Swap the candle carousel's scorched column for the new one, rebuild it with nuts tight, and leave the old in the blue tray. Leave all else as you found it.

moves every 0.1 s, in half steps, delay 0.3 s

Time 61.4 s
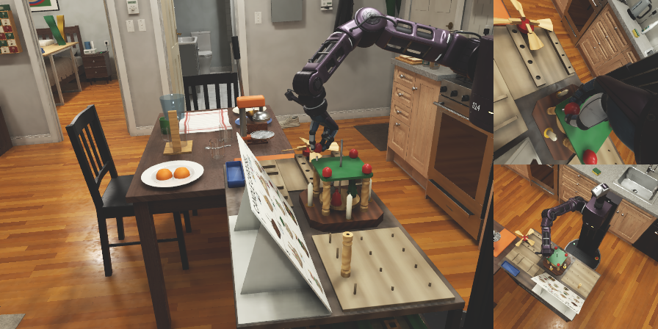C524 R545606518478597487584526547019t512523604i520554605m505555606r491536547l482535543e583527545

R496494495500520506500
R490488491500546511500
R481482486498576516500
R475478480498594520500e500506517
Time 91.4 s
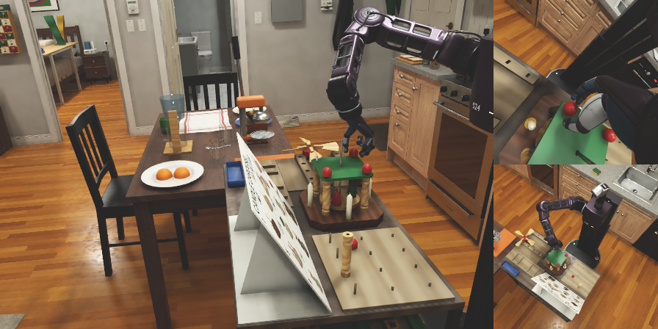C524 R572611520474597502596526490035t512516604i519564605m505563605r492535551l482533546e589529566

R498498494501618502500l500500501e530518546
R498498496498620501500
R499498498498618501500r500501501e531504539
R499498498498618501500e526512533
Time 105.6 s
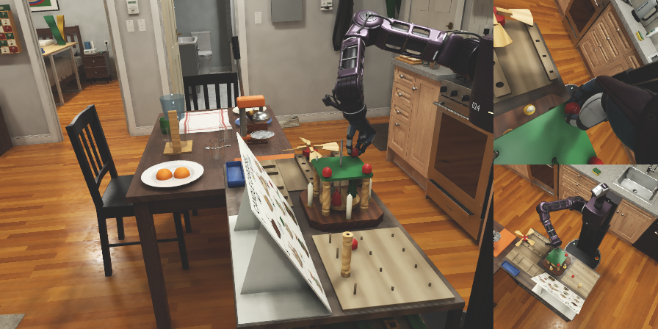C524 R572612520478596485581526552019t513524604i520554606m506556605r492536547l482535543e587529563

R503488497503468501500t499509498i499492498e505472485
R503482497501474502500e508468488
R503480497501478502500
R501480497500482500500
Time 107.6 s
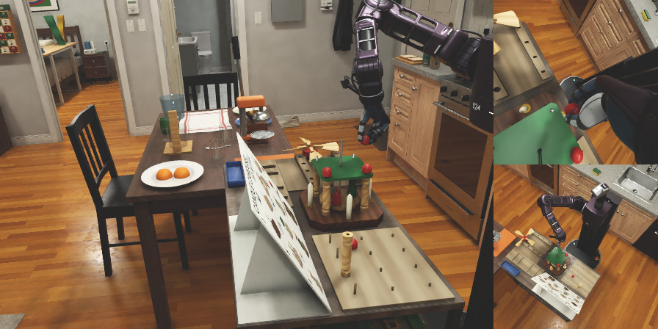C524 R580601518462592486585540533019t512523604i520553606m506556605r492536547l482535543e593518566

R503498443498618501500e491488467
R500498442498618501500i498494498e492484464
R499498440498618501500e491488463
R498502425498614501500e489480442
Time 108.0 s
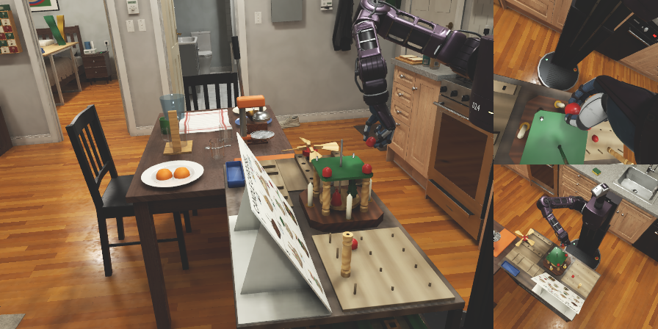C524 R582600509462590519581543460018t513523604i520552605m506555605r492536547l482535543e591521565

R495504407496604502500e491470413
R494506390496578500500
R494508379496548500500e480510402
R493510377494528502500e472542414
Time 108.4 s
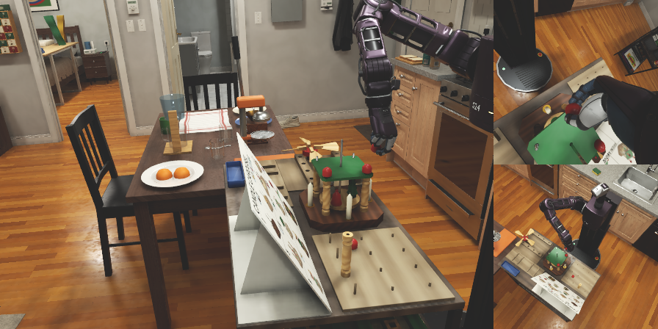C524 R582600496488591541527542413018t513523604i519553605m506555605r492536547l482535543e589517556

R494510379494520502500e472558421
R494510379494518502500e482554412
R495510377494516502500
R494510375494516502500e500550405
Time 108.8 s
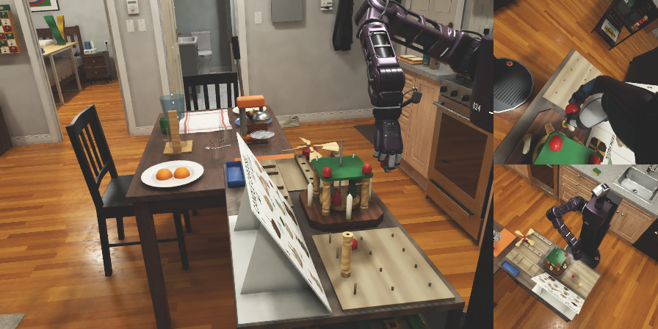C524 R581602473501592540497540408018t513523604i519552605m506555605r492536547l482535543e585518536

R494512375494516502500e501572411
R494520379493516503500e504590414
R494534390491516504500e512594417
R497564413489516505500e514604438
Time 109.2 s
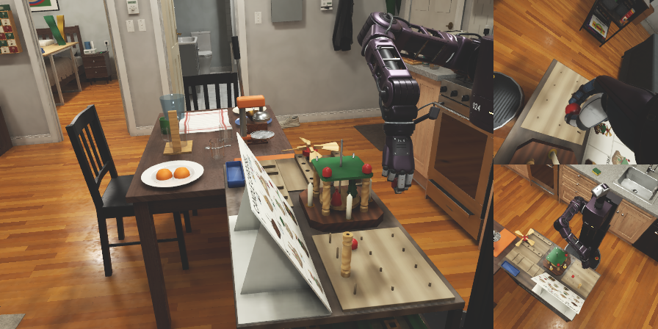C524 R580604448506593537485537408018t513523604i519552605m506555605r492536547l482535543e583528518

R497590441485514506500
R501610470483512507500e509622494
R501616491481508508500e508632520
R501610502483508507500e516630524
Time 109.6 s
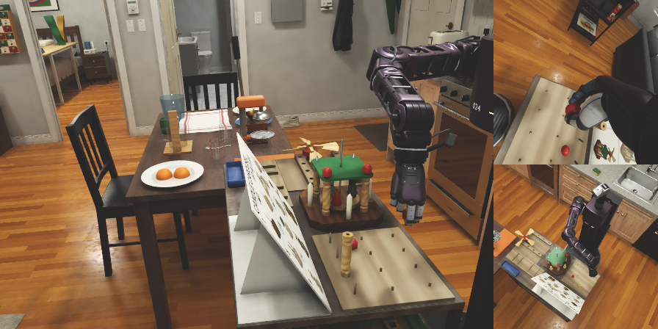C524 R579611429509594532476533409018t513523604i519552605m506555605r492536547l482535543e585547502

R501596502486506508500e524610523
R501570502491504506500e525580514
R501548502e518550508
R501530502t500508499i500495499e513530501
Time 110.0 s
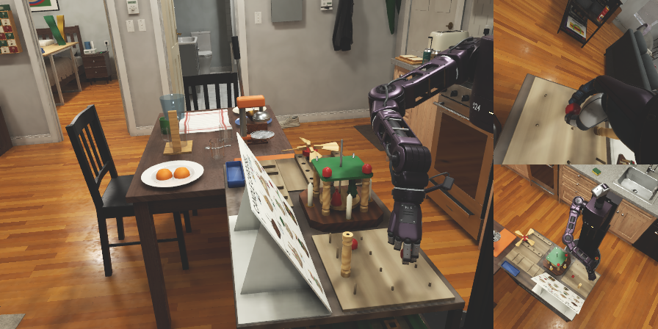C524 R579635425508598519467521408018t513523604i519552605m506555605r492536547l482535543e588571503

R502522499t500506499i500496499m500497499e513524499
R502514499
hold
Ri499497499
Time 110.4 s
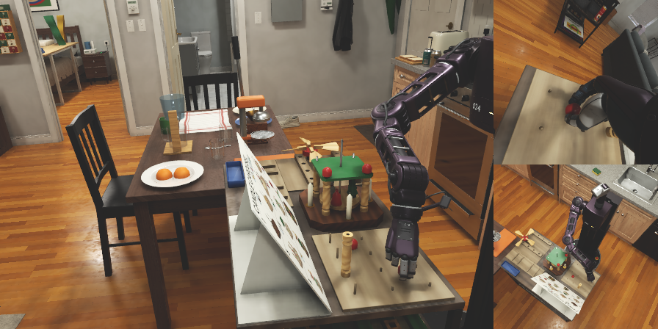C524 R579645425507598516466518408018t512523604i520552605m506555605r492536547l482535543e592583505

hold
hold
hold
hold
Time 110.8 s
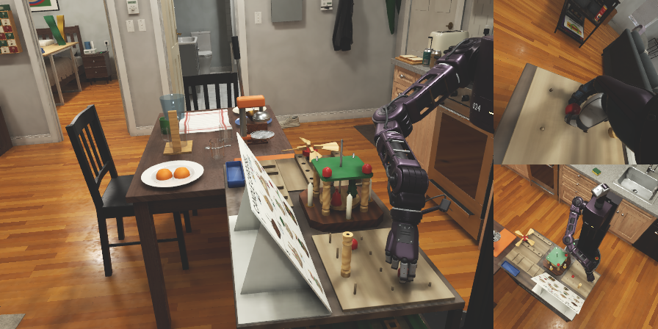C524 R579646425506598516466518408018t512523604i520552605m506555605r492536547l482535543e593585505

R501500502
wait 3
Rt500503499i500498499m500499499
Rt500499500i500499500m500499500
Rt500498500i500502500m500502500
Rt500496500i500505500m500504500
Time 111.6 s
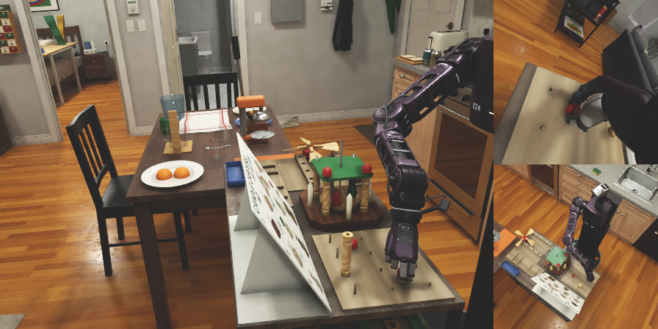C524 R579646425506598516466518408019t512523604i520552605m506555605r492536547l482535543e593585505

Rt500494500i500510500m500508500r500500501l500500501
Rt501495500m500505500r500497503l501498502
Rt501498500r500498505l500498504
Rr500499503l500499503
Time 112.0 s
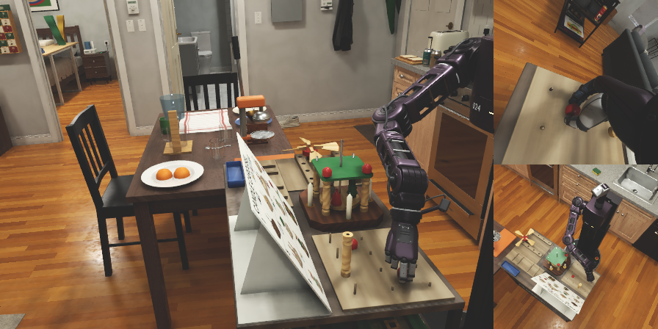C524 R579646425506598516466518408023t512520604i520554605m506557605r492536547l482535543e593585505

R502486499m499500500r500500502l500500502
R501466502500502500500r500500502l500501503
R500446517502510499500
R498432542505524496500r500500502
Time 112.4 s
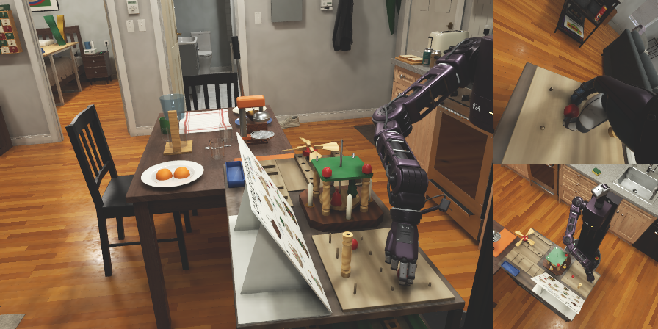C524 R579646425506598516466518408034t513516604i520563605m506562605r492534551l482533546e593585505

R494422565508538493500r500500502l500500501e464460556
R491416579510546492500e457434559
R492414585511550489500r500500502e456410561
R492416585511550489500l501499501e461390559
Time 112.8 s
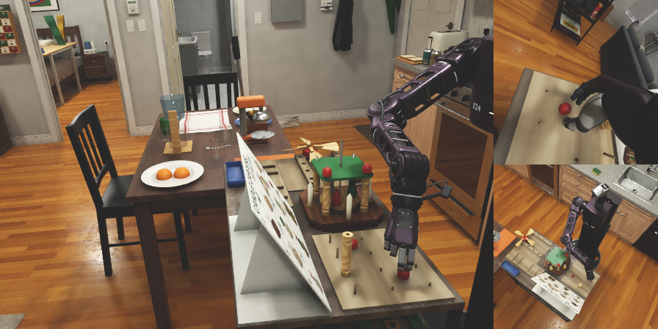C524 R579637429508598517459519411034t513517604i520563605m505562605r492534553l482534549e589582509

R490414588511554489500e471376555
R490416588511558489500
R480422590511572489500
R467434589510590492500e510352539
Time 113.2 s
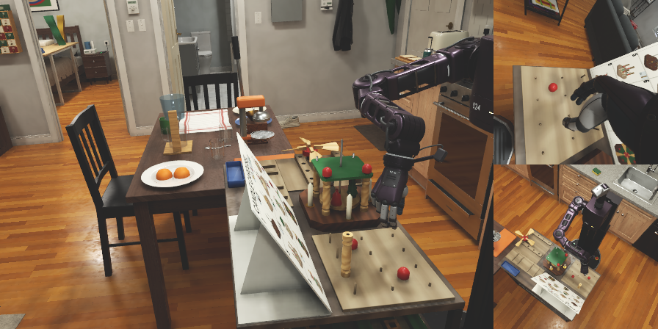C524 R577622443519597518437526427034t513517604i520563605m505562605r492534555l482534549e580565522

R457452585506606493500e525320518
R447464576504618498500e530360509
R449478566502620499500e524424501
R445484561503620501500e516454498
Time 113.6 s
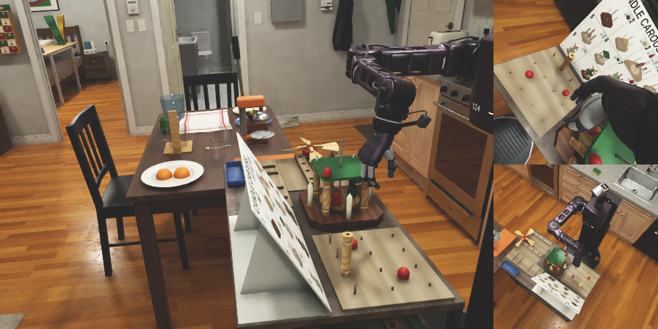C524 R573604463534593510411536471034t513517604i520563605m505562605r492534556l482533550e579544533

R446490559503618503500e508478499
R447492556503618503500e508480493
R451492554502618504500e507482486
R451492550502618504500e502496488
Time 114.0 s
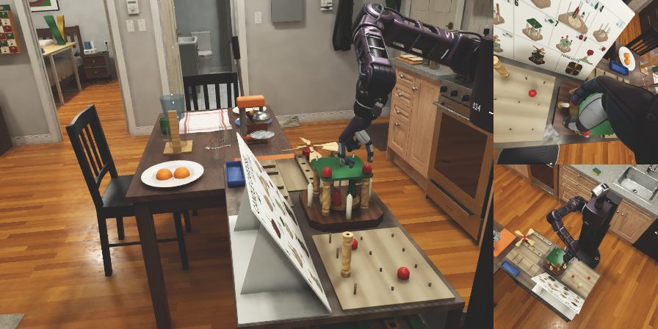C524 R564599475534593486415537537034t513517604i520563605m505562605r492534556l482533550e583523534

R463504541507616501500e499506472
R477524524511616500500e494520453
R492534507513600499500e494526448
R502534499512576497500e500518442
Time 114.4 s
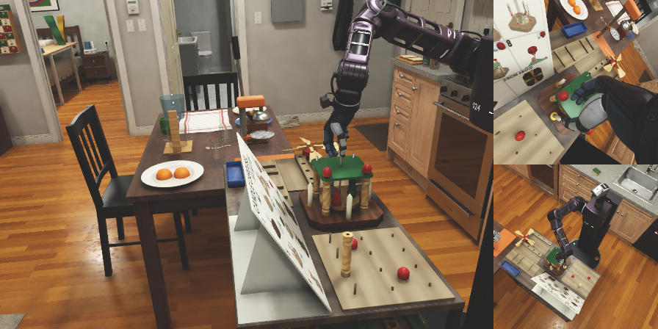C524 R552598486512594467470535589034t513517604i520563605m505562605r492534556l482533550e585520533

R504522498508548499500e508502445
R503508497504522500500e507496465
hold
hold
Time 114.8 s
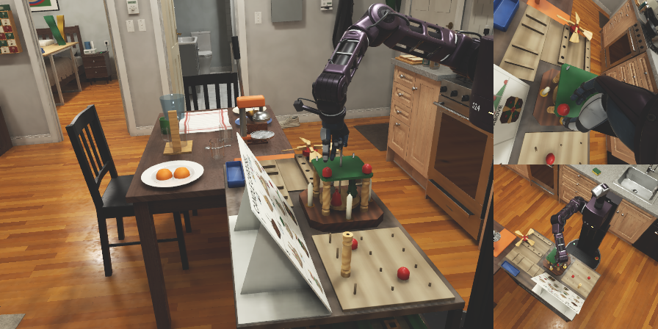C524 R547604491489596475544527585034t513517604i520563605m505562605r492534556l482533550e584524523

hold
hold
hold
hold
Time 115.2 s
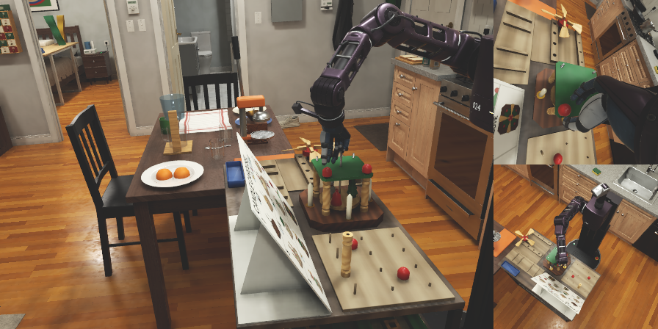C524 R547605491486597478552526581034t513517604i520563605m505562605r492534556l482533550e585524519

hold
hold
hold
R504498498
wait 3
R502514499
R502528499
R501534497
R503530497
